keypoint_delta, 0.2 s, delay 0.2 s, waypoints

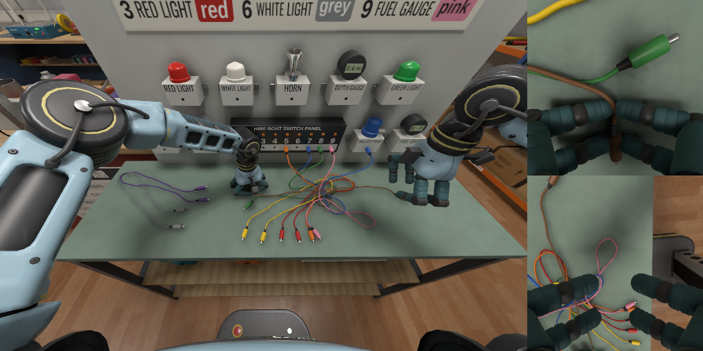R 318 328 244, 0 100 0, -8 0 -100, 26, tips 19 -21 109, 19 21 109, -19 21 109, -19 -21 109. L -50 511 379, 0 100 0, -95 0 -31, 0, tips 19 7 108, 19 -9 108, -19 -11 107, -19 11 108. Base. Head 0 48. Camera 502, 0 74 67, 100 0 0

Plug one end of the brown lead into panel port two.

R500500500500500505499500496t500500500i500500500m500500501r500500500 L504442506494500504505500498t500494497i500511495m500506497r500493496 B500500500 E495497
